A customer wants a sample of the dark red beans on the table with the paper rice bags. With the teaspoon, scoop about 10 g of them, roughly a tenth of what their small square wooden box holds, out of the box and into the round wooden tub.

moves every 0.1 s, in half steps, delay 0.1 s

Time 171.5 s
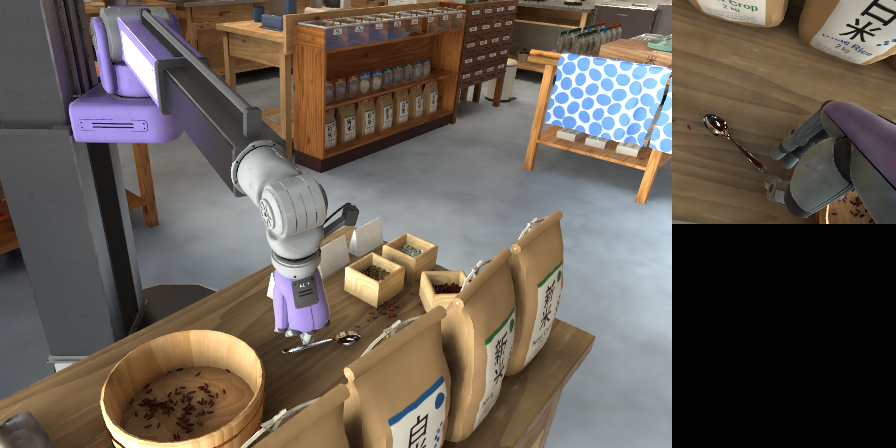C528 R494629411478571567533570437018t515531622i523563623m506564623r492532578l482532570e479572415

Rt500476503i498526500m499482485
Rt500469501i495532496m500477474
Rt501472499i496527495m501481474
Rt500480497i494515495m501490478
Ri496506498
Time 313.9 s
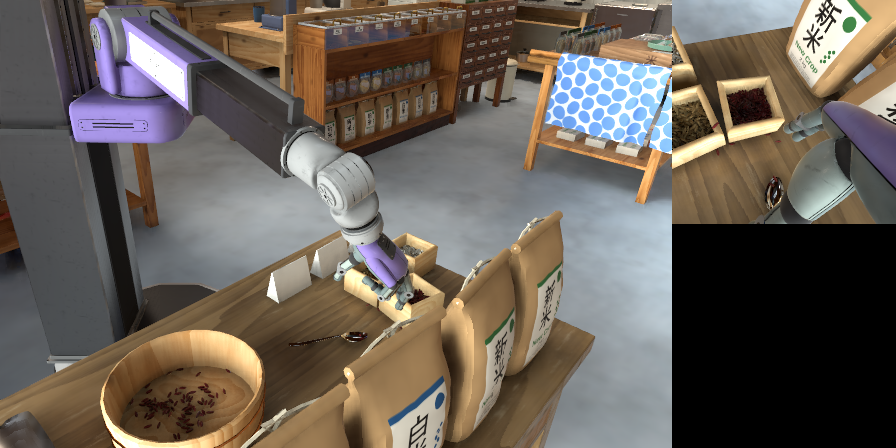C528 R522633435473593525594531489093t515490622i524603619m506605623r491531578l482532570e493575441

R532502528493462482500
R532502528493462480500
R529502526493464482500
R531502526495464482500
R531502526495464482500
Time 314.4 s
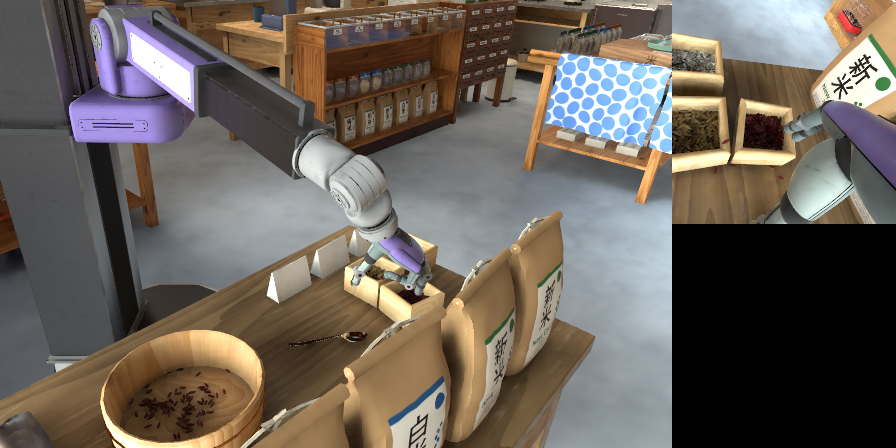C528 R530634441481597512597517518093t515490622i524604619m506605623r491531578l482532570e496577444

R531502526495464482500
R529502526493464482500
R529502526493464482500
R527502525495466482500
R525502523495470484500
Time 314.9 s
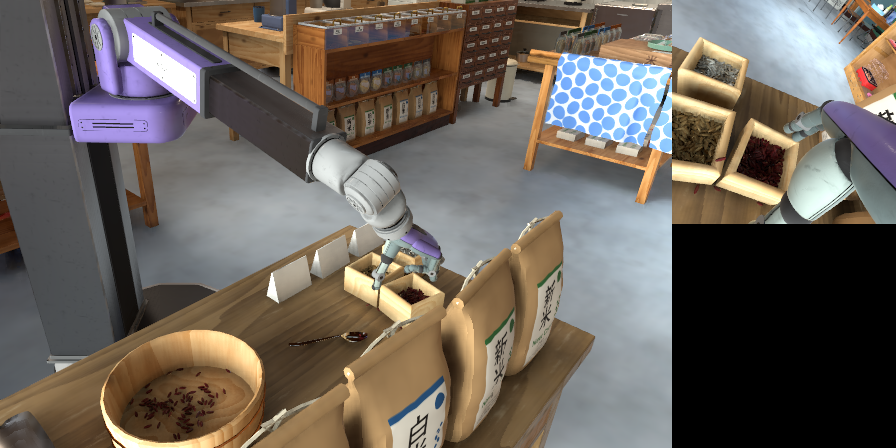C528 R539635447493600503588505546093t515490622i524604619m506605623r491531578l482532570e501579447

R519500517495476488500
R513500511498484492500
hold
hold
R498498502500500500500
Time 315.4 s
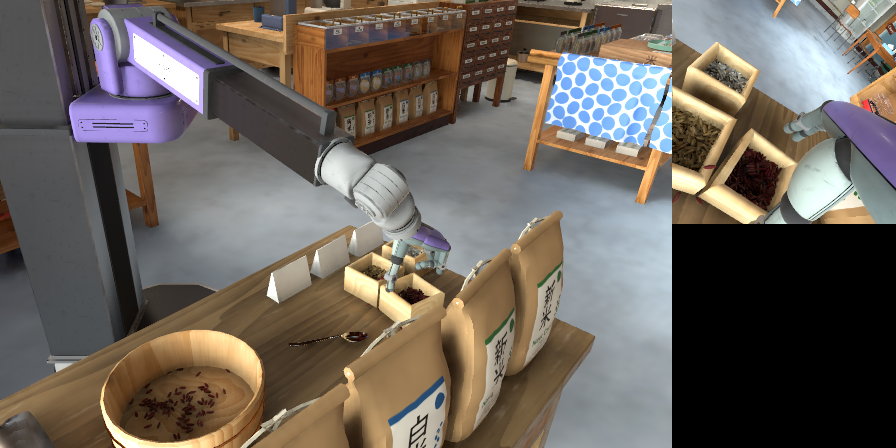C528 R543635450500600500581500559093t515490622i524604619m506605623r491531578l482532570e505581448

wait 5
R500504500
R500512500
R500522502
R500528502500502500500
R500528502
